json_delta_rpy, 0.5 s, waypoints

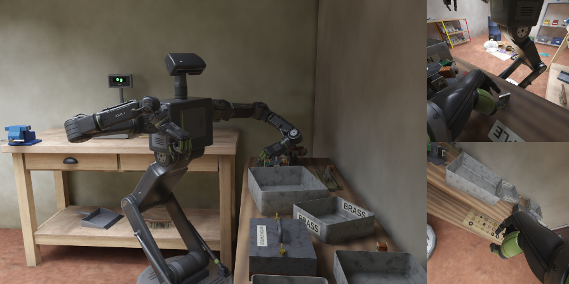R 339 -310 215, -1 0 -100, 87 50 -1, 13, tips 15 27 124, 15 67 126, 7 43 74, -10 40 66, -21 39 60. L 225 375 37, -62 -4 -78, 5 99 -9, 8, tips 15 -30 125, 15 -64 125, 7 -43 72, -10 -40 66, -21 -39 59. Base. Camera 1338 -1224 562, -66 72 -21, 74 67 -2

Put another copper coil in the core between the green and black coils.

{"right": {"position": {"x": -0.4, "y": -0.2, "z": 0.1}, "rotation": {"roll": -0.2, "pitch": -0.1, "yaw": 0.0}, "thumb": {"thumb_x": 1.1, "thumb_y": -0.2, "thumb_z": 0.0}, "index": {"index_x": 0.4, "index_y": -0.2, "index_z": 0.0}, "middle": {"middle_x": 0.0, "middle_y": 0.0, "middle_z": -0.3}, "ring": {"ring_x": 0.0, "ring_y": -0.1, "ring_z": 0.0}, "little": {"little_x": -0.5, "little_y": -0.1, "little_z": 0.0}}, "left": {"position": {"x": 57.9, "y": 31.1, "z": 55.3}, "rotation": {"roll": 0.5, "pitch": -12.1, "yaw": 10.7}, "grip": 0.20, "thumb": {"thumb_x": 0.0, "thumb_y": 7.0, "thumb_z": 0.0}, "index": {"index_x": 0.0, "index_y": -7.0, "index_z": 0.0}, "middle": {"middle_x": -0.5, "middle_y": -0.1, "middle_z": 0.8}, "little": {"little_x": 0.5, "little_y": 0.0, "little_z": 0.3}}}
